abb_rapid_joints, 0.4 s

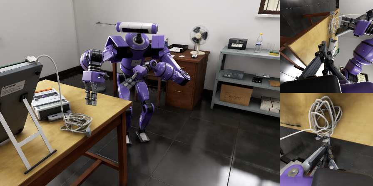R joints 101 66 -26 61 51 -97 150, 809 -447 895, 33 -18 -92, -53 78 -35, 0. L joints 87 37 -41 120 -135 57 -56, 587 -205 887, 40 -82 -41, 36 -27 89, 0. Torso joints 234. Camera 1815 -474 1376, -88 26 -40, 28 96 1
T_ROB_R: MoveAbsJ [100.8,66.3,-25.7,60.9,51.4,-96.7,149.7], vmax, fine, tool0;
T_ROB_R: g_MoveTo 0.0;
T_ROB_L: MoveAbsJ [87.1,37.5,-40.5,119.7,-134.9,56.8,-56.4], vmax, fine, tool0;
T_ROB_L: g_MoveTo 0.0;
Set_torso [234.5];

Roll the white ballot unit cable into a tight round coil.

T_ROB_R: MoveAbsJ [102.6,61.6,-33.1,59.8,41.4,-87.5,151.3], vmax, fine, tool0;
T_ROB_R: g_MoveTo 1.4;
T_ROB_L: MoveAbsJ [87.2,37.5,-40.5,119.7,-134.9,56.8,-56.4], vmax, fine, tool0;
